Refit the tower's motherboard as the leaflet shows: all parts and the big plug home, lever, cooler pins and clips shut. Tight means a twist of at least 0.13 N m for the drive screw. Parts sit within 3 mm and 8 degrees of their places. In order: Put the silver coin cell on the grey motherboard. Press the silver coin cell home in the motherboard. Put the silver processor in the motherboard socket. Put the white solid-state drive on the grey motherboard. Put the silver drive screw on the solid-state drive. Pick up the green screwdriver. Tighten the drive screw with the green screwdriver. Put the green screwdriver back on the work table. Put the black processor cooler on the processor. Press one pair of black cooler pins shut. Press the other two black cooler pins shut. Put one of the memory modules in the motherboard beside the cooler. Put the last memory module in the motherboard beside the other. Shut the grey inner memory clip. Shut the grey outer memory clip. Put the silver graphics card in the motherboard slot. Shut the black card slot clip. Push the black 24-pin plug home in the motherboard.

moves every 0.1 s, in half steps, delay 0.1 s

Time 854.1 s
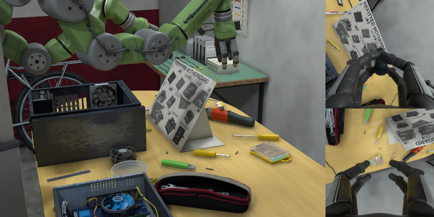C520 R554596632514598516489486598044t519470647i518530646m482530647r482470647e489572584 L494591681564566540575435488001t520509644i518493645m482494645r482512645e392590634

L451468545461436497500e547482526
L447472548465434498500e545482527
L444478550469432497500e539480526
L442488551471430495500
L440498551473430497500
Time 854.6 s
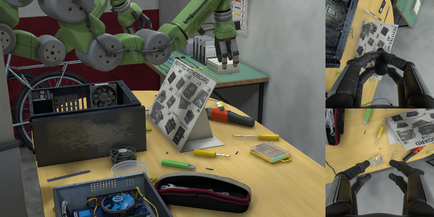C520 R554595632514598516489486598044t519470647i518530646m482530647r482470647e489572584 L480584694541580545558440555001t520509644i518493645m482494645r482512645e402585640

L436506554475430496500e517486527
L436518554475430496500
L438530551475430496500
L438538549477428496500
L437548548477428496500
